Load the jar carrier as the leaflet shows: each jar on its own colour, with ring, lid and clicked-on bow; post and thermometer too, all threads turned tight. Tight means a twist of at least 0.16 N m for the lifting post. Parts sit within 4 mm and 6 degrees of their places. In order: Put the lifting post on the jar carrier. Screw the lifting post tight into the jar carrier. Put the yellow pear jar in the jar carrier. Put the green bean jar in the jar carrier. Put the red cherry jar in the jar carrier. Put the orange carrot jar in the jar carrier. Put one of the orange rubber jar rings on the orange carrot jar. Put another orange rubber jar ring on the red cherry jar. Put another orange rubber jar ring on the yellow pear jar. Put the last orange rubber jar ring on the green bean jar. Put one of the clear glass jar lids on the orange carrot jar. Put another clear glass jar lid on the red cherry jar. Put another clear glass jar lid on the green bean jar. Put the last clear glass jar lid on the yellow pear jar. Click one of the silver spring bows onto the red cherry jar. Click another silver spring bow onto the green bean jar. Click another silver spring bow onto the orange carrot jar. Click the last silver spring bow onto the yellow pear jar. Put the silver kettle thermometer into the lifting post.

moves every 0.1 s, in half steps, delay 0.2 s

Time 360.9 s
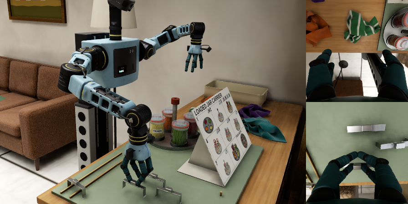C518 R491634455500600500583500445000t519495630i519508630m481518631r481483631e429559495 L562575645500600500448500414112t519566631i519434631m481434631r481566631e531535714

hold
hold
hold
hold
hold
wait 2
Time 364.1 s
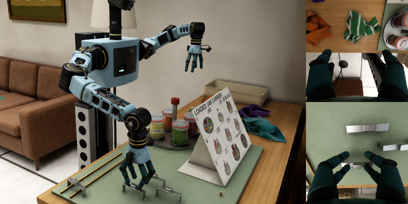C518 R491637455500600500583500445033t519475631i519525631m481525631r481475631e430560495 L562575645500600500448500414112t519566631i519434631m481434631r481566631e531534714

R498446500
R500458502
hold
hold
hold
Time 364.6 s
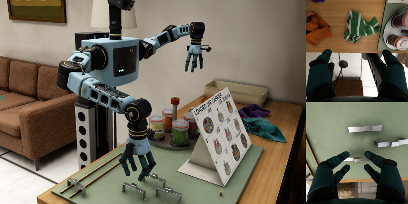C518 R491629455500600500583500445033t519475631i519525631m481525631r481475631e428557495 L562575645500600500448500414112t519566631i519434631m481434631r481566631e531534714

hold
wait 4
R498510500498500500500
R498522500
R498536502
R498544502500502500500
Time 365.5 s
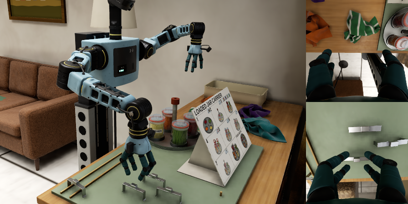C518 R491629455500600500583500445033t519475631i519525631m481525631r481475631e428557495 L562575645500600500448500414112t519566631i519434631m481434631r481566631e531534714

R498540502
R498532502
R498518500
hold
hold
